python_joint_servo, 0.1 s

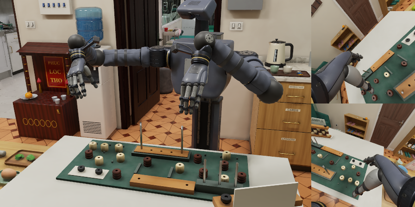R joints 86 67 -62 93 100 -72 23, 563 -308 269, -8 40 -91, 98 19 0, 96, tips 15 -12 123, 21 106 124, 4 106 125, -13 107 122, -28 104 102. L joints 82 27 -50 97 51 -107 49, 593 128 278, 0 0 -100, -100 0 0, 96, tips 15 12 123, 21 -106 124, 4 -104 125, -13 -107 122, -28 -104 102. Torso joints 677. Base. Camera 1493 432 630, -85 -40 -35, -43 90 -2
right.servo_j([1.495, 1.176, -1.087, 1.626, 1.741, -1.253, 0.399])
right.gripper.move(0.096)
right.move_thumb(0.015, -0.012, 0.123)
right.move_index(0.021, 0.106, 0.124)
right.move_middle(0.004, 0.106, 0.125)
right.move_ring(-0.013, 0.107, 0.122)
right.move_little(-0.028, 0.104, 0.102)
left.servo_j([1.426, 0.472, -0.865, 1.693, 0.891, -1.861, 0.864])
left.gripper.move(0.096)
left.move_thumb(0.015, 0.012, 0.123)
left.move_index(0.021, -0.106, 0.124)
left.move_middle(0.004, -0.104, 0.125)
left.move_ring(-0.013, -0.107, 0.122)
left.move_little(-0.028, -0.104, 0.102)
torso.move(0.677)
base.move(0.000, 0.000, 0.000)

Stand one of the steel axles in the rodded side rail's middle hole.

left.gripper.move(0.078)
left.move_index(0.016, -0.106, 0.124)
left.move_middle(0.005, -0.051, 0.096)
left.move_ring(-0.011, -0.052, 0.102)
left.move_little(-0.024, -0.064, 0.103)
